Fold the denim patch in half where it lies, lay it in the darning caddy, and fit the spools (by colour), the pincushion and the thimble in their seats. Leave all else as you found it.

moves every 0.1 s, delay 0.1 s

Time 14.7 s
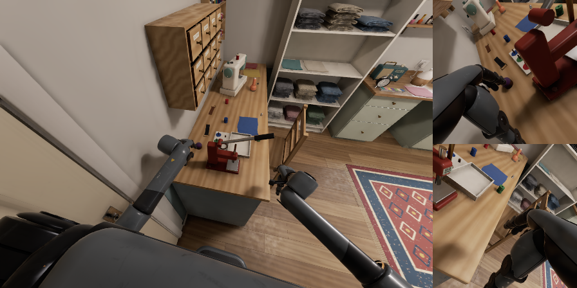C549 R571659326500600499524501597096t517487622i529606624m506607625r482607621e602603220 L461656365500600500476500403096t517513622i529394623m506393625r482393621e425619258 E514550

hold
R501495500500498500500 L502495499501500500500
R503488501500496500500 L505488497502500499500
R507478501500492500500 L509478495504500499500
R510469501500489500500 L513469493507500499500
R512462502500486500500 L516461491508500498500
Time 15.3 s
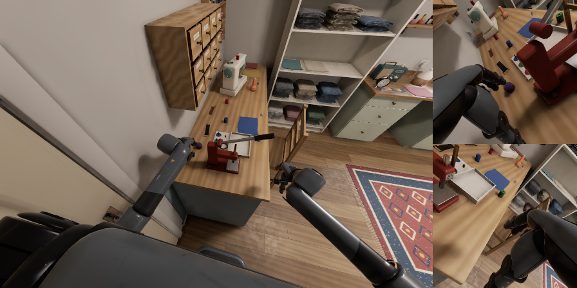C549 R573652327500600499516501599096t517487622i529606623m506607625r482607621e605600220 L463649363501600505476505403096t517513622i529394623m506393625r482393621e425619256 E514550

R513457503500484500500 L518457489508500497500
R513455503500484500500 L518455490509501497500
R513455503500484500500 L518455490509501498500
R513455503500484501500 L518455490509500498500
R514455503500484501500 L518455490509500498500
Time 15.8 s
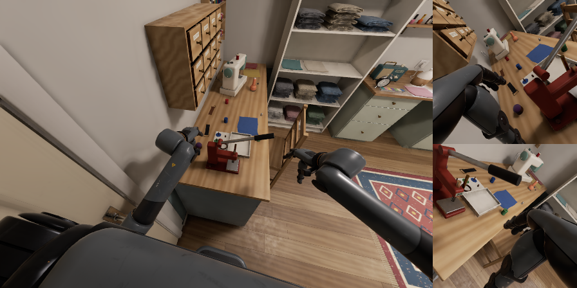C549 R581627328500600500483500599096t517487622i529606623m506607625r482607621e620579221 L474622358506597524476525406096t517513622i529394623m506393625r482393621e429620252 E514550

R513459503500485500500 L519455490509500497500
R511465502500487500500 L519455490509500497500
R508473502500490500500e506478503 L516459492508501498500
R505482502500494500500 L514465493507501498500
R503490501499497501500 L511474494505500499500
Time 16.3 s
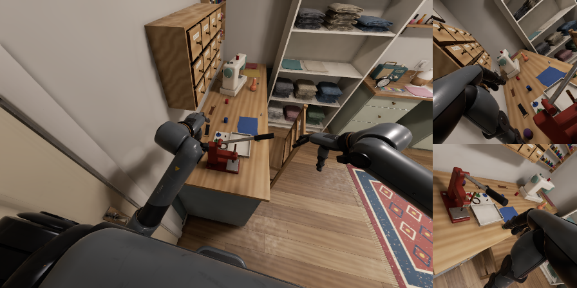C549 R586610330501600501463500593096t517487622i529606623m506607625r482607621e624566222 L482601354510592538477539411096t517513622i529394623m506393625r482393621e432621255 E514550

L506483496503500499500
R501499500500500500500 L504491498502500499500
hold
L500500500
hold
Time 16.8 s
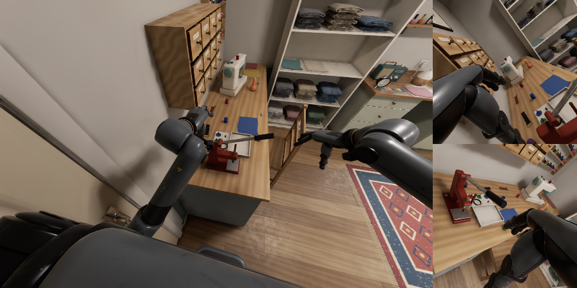C549 R587609330500600500461500592096t517487622i529606623m506607625r482607621e624564223 L485594353511590542478544413096t517513622i529394623m506393625r482393621e435621258 E514550

hold
B501500498
B502500492
B504500483
B506500474
R501501500 B508500467
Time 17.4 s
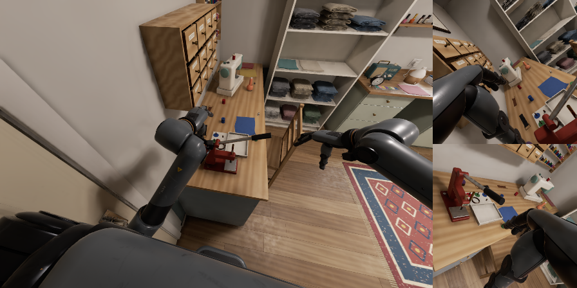C549 R587609330500600500461500592096t517487622i529606623m506607625r482607621e624564223 L485594353511590542478544413096t517513622i529394623m506393625r482393621e435621258 E514550

L502500500 B510500460
R501500500 B511499453
R501500500 B513499446
R501500499 B515499440
B516499436
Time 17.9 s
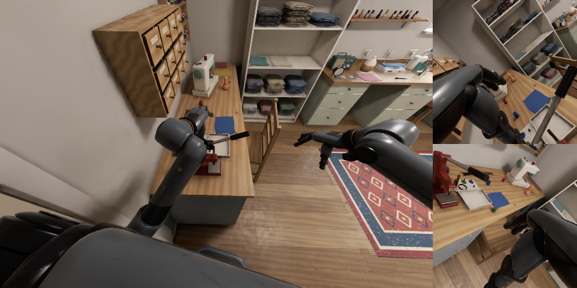C549 R587609330500600500461500592096t517487622i529606623m506607625r482607621e624564225 L486594353511590542478544413096t517513622i529394623m506393625r482393621e434621256 E514550

L501500501 B517499430
L501500500500501500500 B518499426
R501500499 B519498423
B520498420
B520498418
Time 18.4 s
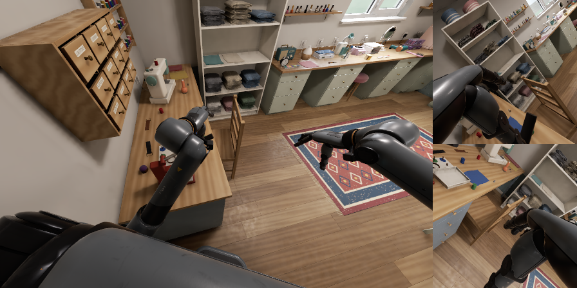C549 R587609329500600500461500592096t517487622i529606623m506607625r482607621e624564225 L486594352511590542477543413096t517513622i529394623m506393625r482393621e433621255 E514550

L501500500 B520498418
B521498418
B521498418
B520498419
B519498421
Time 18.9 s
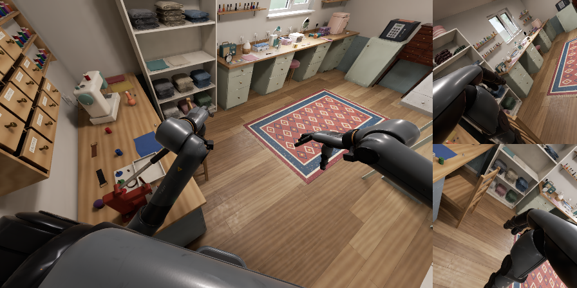C549 R587609329500600500461500592096t517487622i529606623m506607625r482607621e624564225 L486594353511590542477543413096t517513622i529394623m506393625r482393621e433621255 E514550

B519498424
B518498429
B517498432
B515499437
B514499443
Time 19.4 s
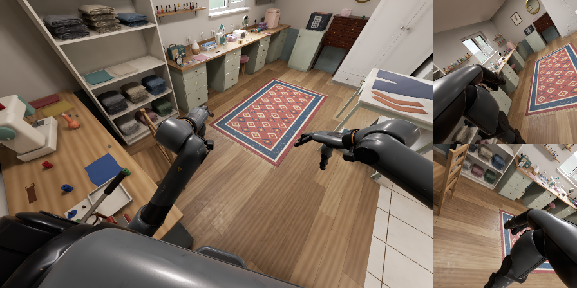C549 R587609329500600500461500592096t517487622i529606623m506607625r482607621e624564224 L486594353511590542477543413096t517513622i529394623m506393625r482393621e434621255 E514550

L499499499 B513499448
R499499500 B512499453
B509499461
L499500500 B507499470
B506499477
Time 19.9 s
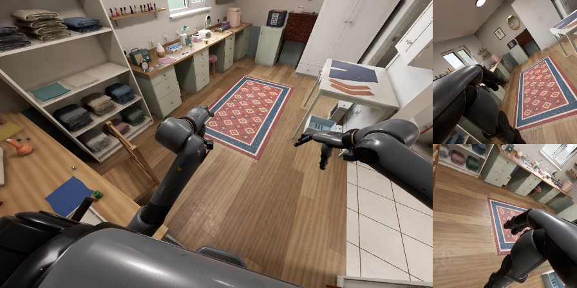C549 R587609329500600500461500592096t517487622i529606623m506607625r482607621e624564223 L486594352511590542477543413096t517513622i529394623m506393625r482393621e434621257 E514550

R498499500 B504499484
R498500501 L498500499500499500500 B502499492
B503499499
L499500500 B508499504
B516499510
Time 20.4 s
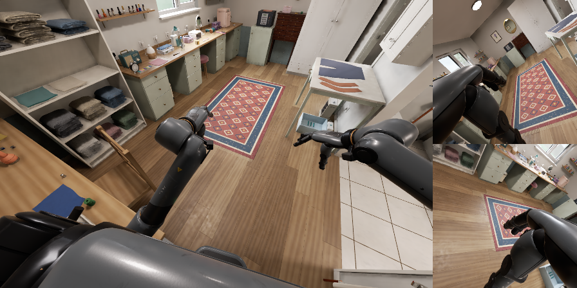C549 R587609330500600500461500592096t517487622i529606623m506607625r482607621e624564223 L485594353511590542478544413096t517513622i529394623m506393625r482393621e435621258 E514550

B524500517
B532500524
L500502504 B539501530
R499501503 B545501533
B551502537
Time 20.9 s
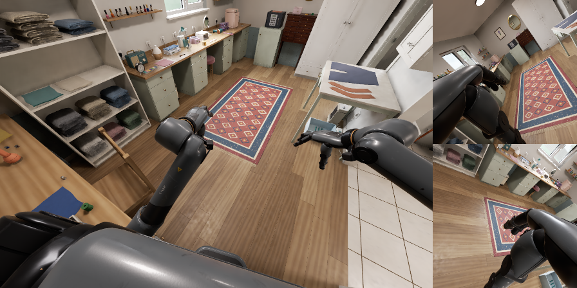C549 R586609330500600500461500592096t517487622i529606623m506607625r482607621e623564219 L485594353511590542478544413096t517513622i529394623m506393625r482393621e434621256 E514550

R499500501 L499500501 B556502538
B561503541
L499501502 B565504542
B568504544
B570504542
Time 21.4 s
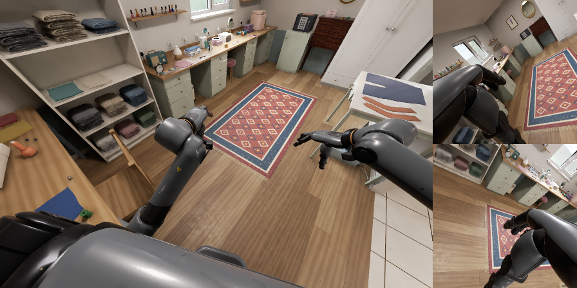C549 R586609330500600500461500592096t517487622i529606623m506607625r482607621e623565217 L485594353511590542478544413096t517513622i529394623m506393625r482393621e434621255 E514550

B572504541
B572504541
B571504540
B570504538
B568504536
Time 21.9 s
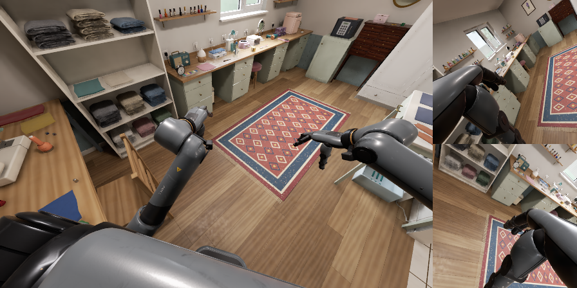C549 R586609330500600500461500592096t517487622i529606623m506607625r482607621e623564217 L485594352511590542478543413096t517513622i529394623m506393625r482393621e434621255 E514550

B564503533
B560503531
B555503529
L500499498 B550502527
B544502522
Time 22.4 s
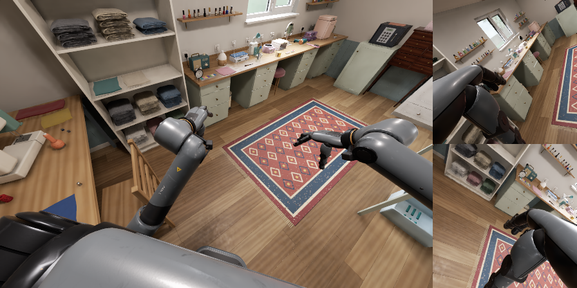C549 R586609330500600500461500592096t517487622i529606623m506607625r482607621e623564218 L485594352511590542478543413096t517513622i529394623m506393625r482393621e434621255 E514550

B537502518
B530501515
L500498497 B523501510
B515501506
L500499497 B507501503
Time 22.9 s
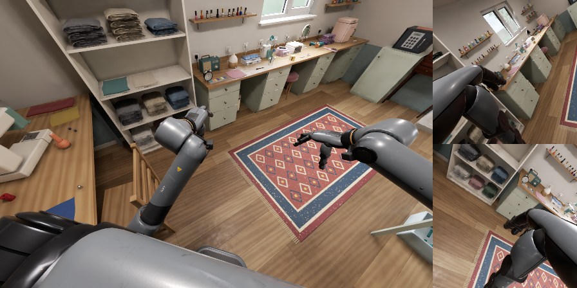C549 R586609329500600500461500592096t517487622i529606623m506607625r482607621e624564222 L485594352511590542478543413096t517513622i529394623m506393625r482393621e435621257 E514550

R500499497 B502501502
B500501506
R500499498 B501501513
B503501519
B504501523
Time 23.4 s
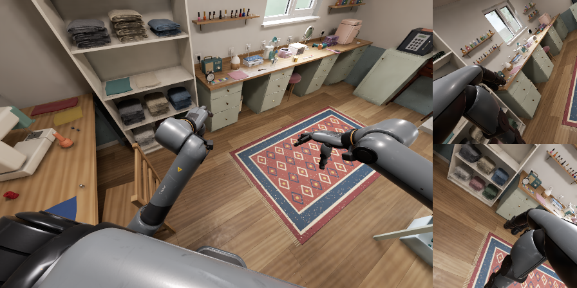C549 R586609330500600500461500592096t517487622i529606623m506607625r482607621e624564222 L485594353511590542478544413096t517513622i529394623m506393625r482393621e435621259 E514550

R499501503 L499501503 B505501526
B506501529
R499499499 L499499499 B506501533
B507501537
B508501542
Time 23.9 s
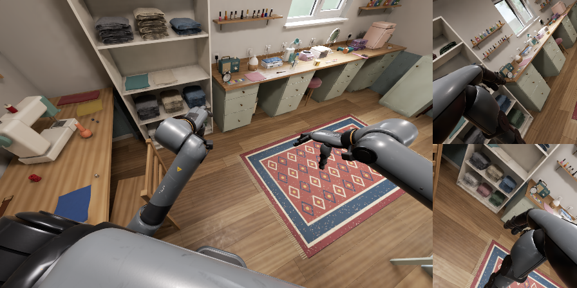C549 R586609330500600500461500592096t517487622i529606623m506607625r482607621e624565221 L485594353511590542478543413096t517513622i529394623m506393625r482393621e435621258 E514550

B509501547
L499501501 B510501550
R499500501 B511502554
B511502557
B511502559
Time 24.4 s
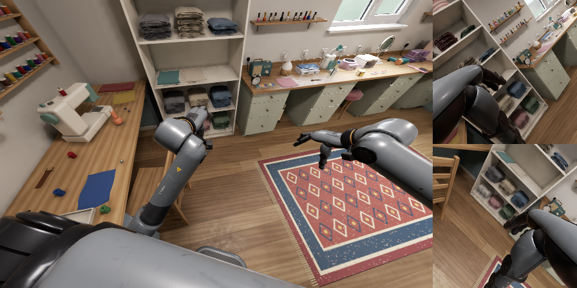C549 R586609330500600500461500592096t517487622i529606623m506607625r482607621e624565219 L485594352511590542478543413096t517513622i529394623m506393625r482393621e435621258 E514550

B512502563
B513502567
B513502569
B514502571
L499500500 B514502574
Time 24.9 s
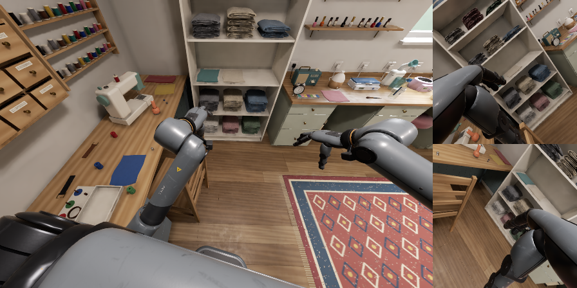C549 R586609330500600500461500592096t517487622i529606623m506607625r482607621e624565218 L485594352511590542478543413096t517513622i529394623m506393625r482393621e435621258 E514550

B514502577
R499500500 B514502579
B515503582
B516503582
B516503582
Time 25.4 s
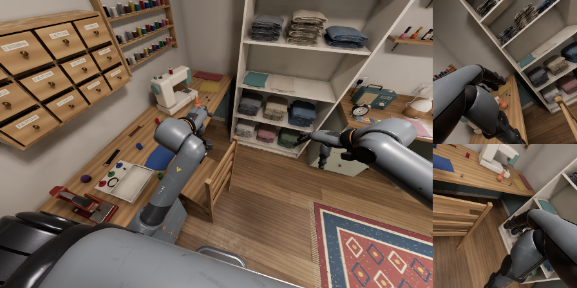C549 R586609330500600500461500592096t517487622i529606623m506607625r482607621e624565218 L485594353511590542478543413096t517513622i529394623m506393625r482393621e436621259 E514550

R499499501500499500500 B515503582
B515503584
B516503585
B516503584
B516503583
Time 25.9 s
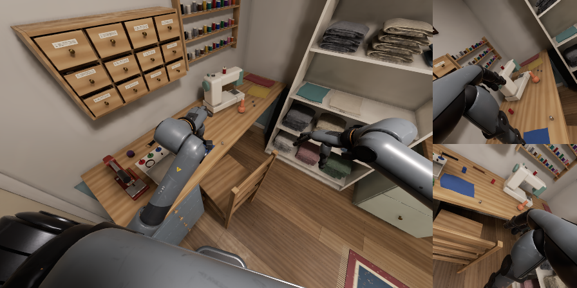C549 R586609330500600500460500592096t517487622i529606623m506607625r482607621e624565218 L485594353511590542478543413096t517513622i529394623m506393625r482393621e436621259 E514550

B516503583
R500500499 B516503583
B516503581
B515503578
B515503577
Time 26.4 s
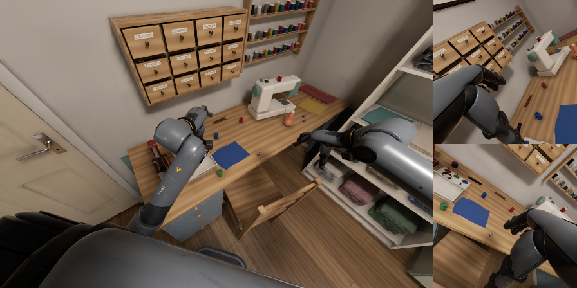C549 R586609330500600500460500592096t517487622i529606623m506607625r482607621e624565218 L485594352511590542478543413096t517513622i529394623m506393625r482393621e436621258 E514550

B515503575
B514503574
B513503569
B513503568
B513503564
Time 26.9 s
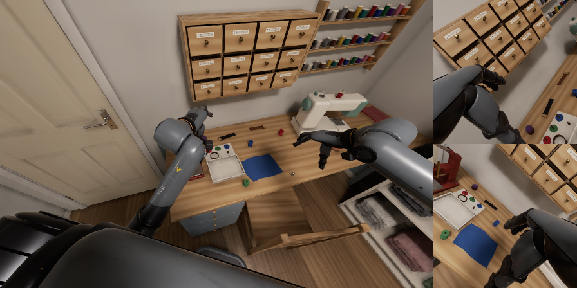C549 R586609330500600500460500592096t517487622i529606623m506607625r482607621e624565218 L485594352511590542478543413096t517513622i529394623m506393625r482393621e435621258 E514550

B512503561
B511503557
B509503554
B508503552
R500499498 B508503549
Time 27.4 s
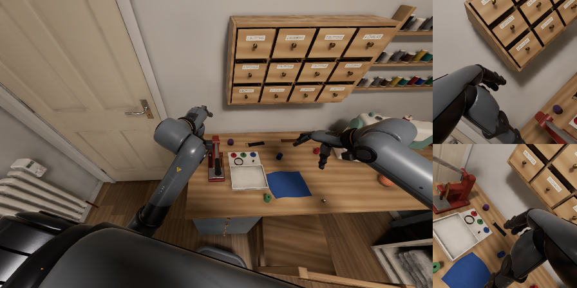C549 R586609330500600500460500592096t517487622i529606623m506607625r482607621e624565220 L485594352511590542478543413096t517513622i529394623m506393625r482393621e435621258 E514550

B508503546
B507503542
B506503538
R501500499500501500500 L501500500 B505503535
B504503531
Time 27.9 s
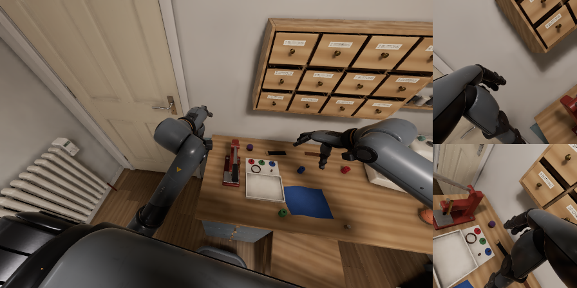C549 R586609330500600500461500592096t517487622i529606623m506607625r482607621e624564222 L485594352511590542478543413096t517513622i529394623m506393625r482393621e435621257 E514550

B504503527
L500499499 B503503522
B502503517
R501500499 L501500500 B502503512
B501503509
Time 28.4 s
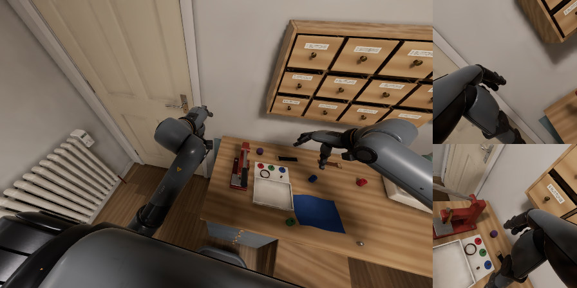C549 R586609330500600500461500592096t517487622i529606623m506607625r482607621e624564222 L485594353511590542478543413096t517513622i529394623m506393625r482393621e435621257 E514550

hold
R500500500
hold
hold
L500500500
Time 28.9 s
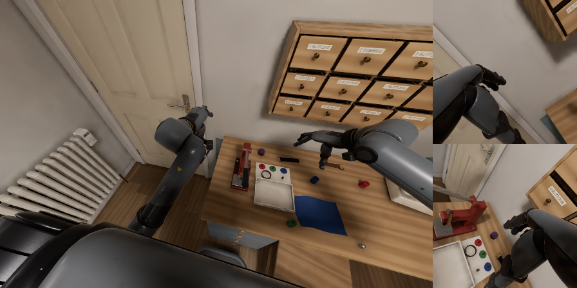C549 R587609330500600500461500592096t517487622i529606623m506607625r482607621e624564223 L485594353511590542478543413096t517513622i529394623m506393625r482393621e435621258 E514550

hold
hold
hold
B500500500
R500503500e500503500 L500503500e500503500
R500508500e500508500 L500508500e500508500
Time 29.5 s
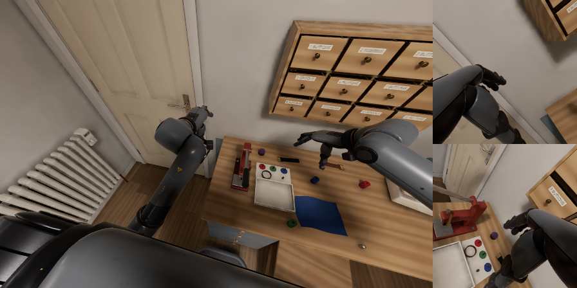C549 R587609330500600500461500592096t517487622i529606623m506607625r482607621e624564223 L485594353511590542478543413096t517513622i529394623m506393625r482393621e435621258 E514550

R500513500e500513500 L500513500e500513500
R500517500e500517500 L500517500e500517500
R500521500e500520500 L500521500e500520499
R500524500e500523500 L500524500e499521497
R500525500e500523500 L500525500e499521497
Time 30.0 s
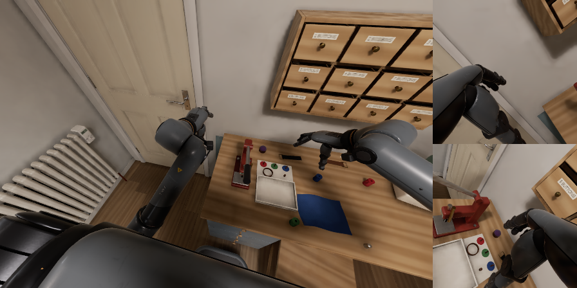C549 R587610330500600500461500592096t517487622i529606623m506607625r482607621e624563223 L485595352511590542478543413096t517513622i529394623m506393625r482393621e435620257 E514550

R500524500e500522500 L500523500e499521498
R500521500e500521500 L500521500e500521500
R500520499e500520500 L500520500e500521500
R500520499e500520500 L500520500e500521500
R500519500e500520500 L500519500e500520501
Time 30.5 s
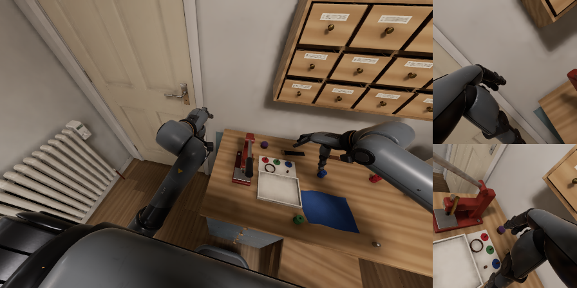C549 R587611330500600500461500592096t517487622i529606623m506607625r482607621e624564222 L485596353511590542478543413096t517513622i529394623m506393625r482393621e434620256 E514550

R500520500e500521500 L499520500e500520500
R500520500e500520500 L499520500e500520500
R500520500e500520500 L500519500e500520501
R500520500e500520500 L500520500e500520500
R500520500e500520500 L500520500e500520500
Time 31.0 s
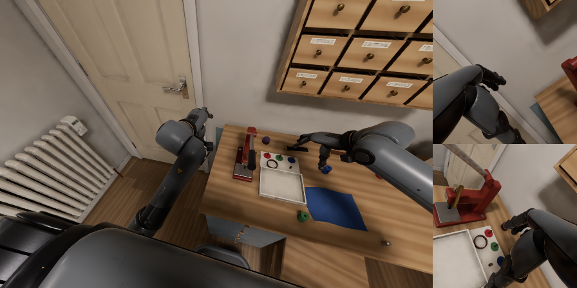C549 R587611330500600500461500592096t517487622i529606623m506607625r482607621e624564222 L485596353511590542478543413096t517513622i529394623m506393625r482393621e434620256 E514550

R499519500e500520500 L500519500e500520501
R499520500e500520500 L500520500e500520500
R500519500e500519500 L500519500e500520500
R500519500e500520500 L500520500e500520500
R500520500e500520500 L500520500e500520500
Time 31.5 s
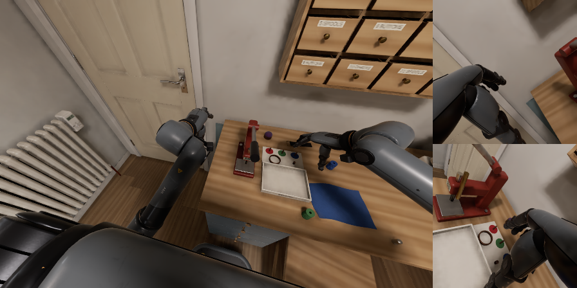C549 R587611330500600500461500592096t517487622i529606623m506607625r482607621e624565223 L485596353511590542478544413096t517513622i529394623m506393625r482393621e434621256 E514550

R500520500e500520500 L500520499e500520500
R500519500e500519500 L500518499e501520501
R500519500e500520500 L500519500e501520501
R500520500e500520500 L500520500e500520500
R500520500e500520500 L500520500e500520500
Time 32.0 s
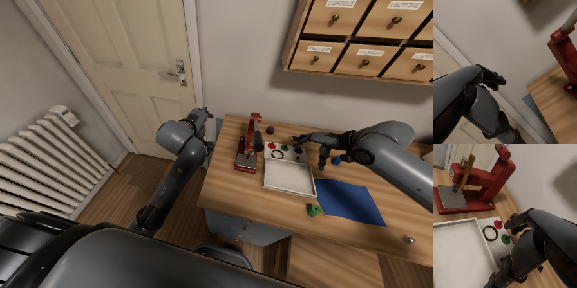C549 R586611330500600500461500592096t517487622i529606623m506607625r482607621e624564223 L485596353511590542478543413096t517513622i529394623m506393625r482393621e434620256 E514550

R500519500e500520500 L500519500e500520501
R500517499e500519500 L500517500e501520502
R500514499e501517500 L499514500e502520505
R500509500e501512500 L499509500e501514504
R500504501 L500505500e500506501
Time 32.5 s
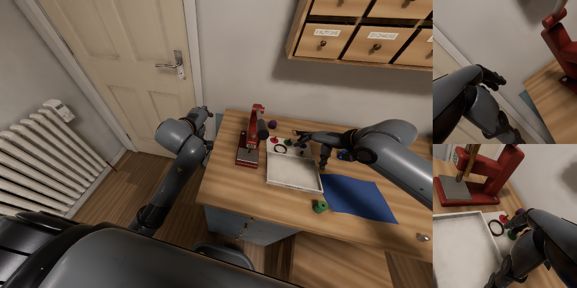C549 R587609330500600500461500592096t517487622i529606623m506607625r482607621e624564222 L485594352511590542478544413096t517513622i529394623m506393625r482393621e435620257 E514550

hold
hold
hold
hold
E489499
E465496
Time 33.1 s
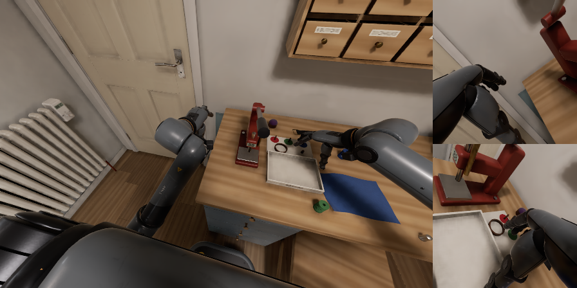C549 R587609330500600500461500592096t517487622i529606623m506607625r482607621e624564223 L485594352511590542478543413096t517513622i529394623m506393625r482393621e435621258 E514550

E432492
E400489
E376486
E365485
E368486
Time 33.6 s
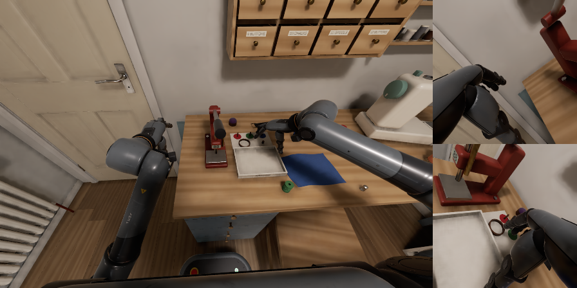C546 R544610355500600500430500572096t517487622i529606623m506607625r482607621e617565269 L441595339495590543511543411096t517513622i529394623m506393625r482393621e429622232 E493547

R500500499 E385488
E416491
E451494
hold
hold
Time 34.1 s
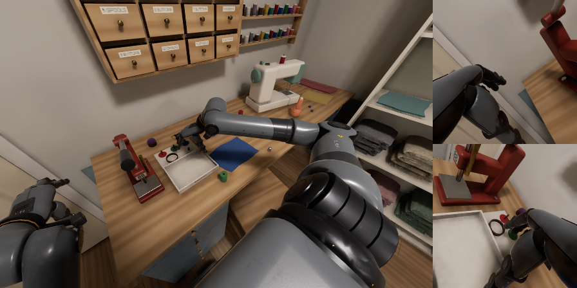C543 R468611359500600500403500523096t517487622i529606623m506607625r482607621e577567326 L390596290472590534558543431096t517513622i529394623m506393625r482393621e437623194 E460544

hold
hold
hold
hold
R506500503500497500500t500503501i500497501m500496500r500496500
R513500507500494500500t500509502i499491501m500491500r501491500
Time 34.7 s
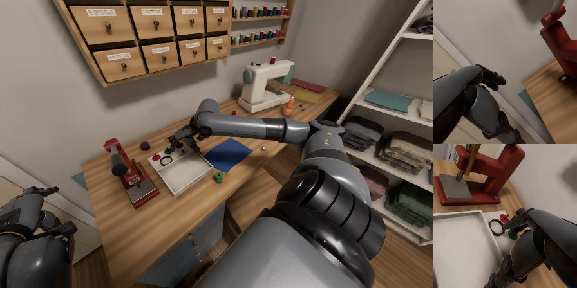C542 R465611358500600500402500520096t517487622i529606624m506607625r482607621e574567328 L388597287471590533560543432096t517513622i529394623m506393625r482393621e438623192 E459543

R523501512500491500500t500511501i499489501m500488500r501488500
R530500516500487500500t500510501i499488500m500488500r501488500
R535500518500484500500t500511500i499489500m500488500r501488500
R538500520500483500500t500511500i499488500m500488500r501488500
R540500521500483499500t500511500i499488500m500488500r501488500
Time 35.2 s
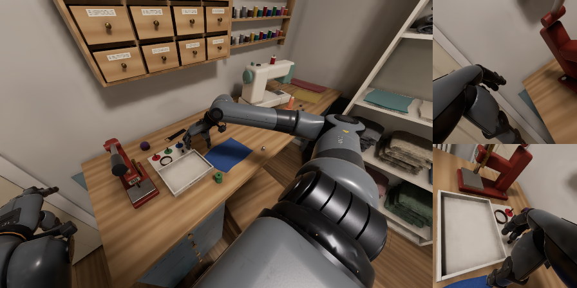C542 R480611366500600500400500497069t517503624i527588625m506589625r484588621e580561325 L388597287472590533560543432096t517513622i529394623m506393625r482393621e438623192 E459543

R541500521500483499500t500511500i499489500m500488500r501488500
R541501521500482499500t500510500i499488500m500488500r501488500
R540501521499482499500t500509500i500495500m500490500r500495500
R540501521499482499500t500509500i499494500m500495500r500495500
R540501521500482499500t500501499i500496499r500497500
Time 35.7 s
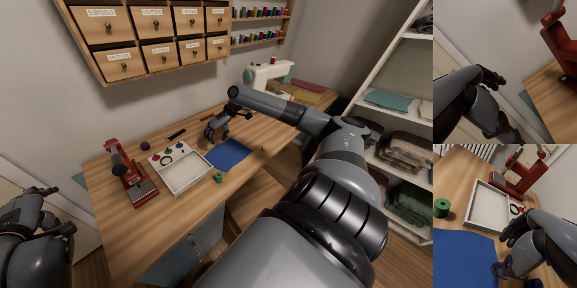C542 R501611377499600500406499465036t517519624i526572625m506571625r485573621e582561323 L388597287472590533560543432096t517513622i529394623m506393625r482393621e438623192 E459543

R541501520500482499500t501511498i499490498m500495499
R540501520500482499500t500503500i500499500m500499500
R539502520500483498500t500508499i500497500m500498499
R536505519500484498500t499498501i500504501m500501500
R526512513500488499500
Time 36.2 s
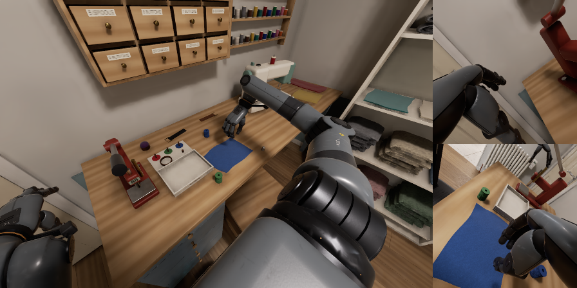C542 R523612388499600500423499436023t517528623i525566624m506568624r485570621e577564327 L388597287471590533560543432096t517513622i529394623m506393625r482393621e438623192 E459543

R516520508500493499500
R508522504500497498500
R503519501
R500511500
hold
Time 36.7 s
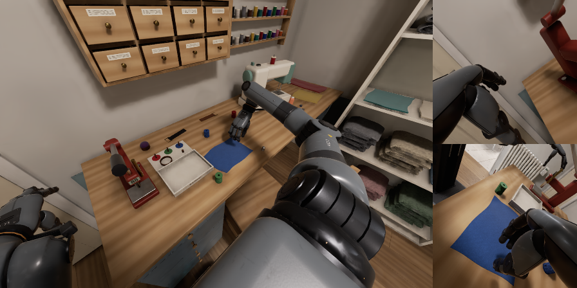C542 R529621391500600500429500429028t517525624i526569625m506568624r485570621e572568329 L388597287471590533560543432096t517513622i529394623m506393625r482393621e438623192 E459543

hold
R500500499
hold
R500501500
R500510500
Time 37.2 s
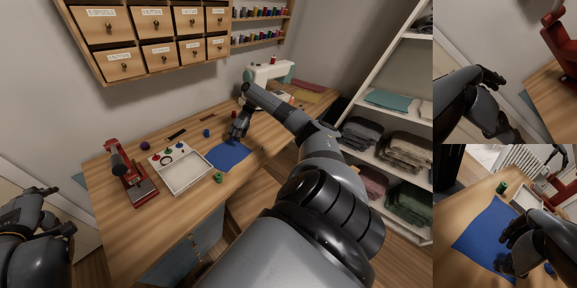C542 R529622391500600500429500429028t517525624i526569625m506568624r485570621e572568329 L388597287471590533560543432096t517513622i529394623m506393625r482393621e438623192 E459543

R500519499499499501500
R501522499
R501519500
R500512499
R500506499
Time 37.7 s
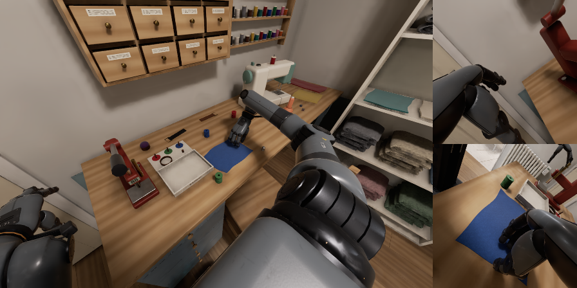C542 R529631391499600499430499429028t517525624i526569625m506568624r485570621e570572329 L388597287471590533560543432096t517513622i529394623m506393625r482393621e438623192 E459543

R500504500
R500504500
R500504500
hold
hold
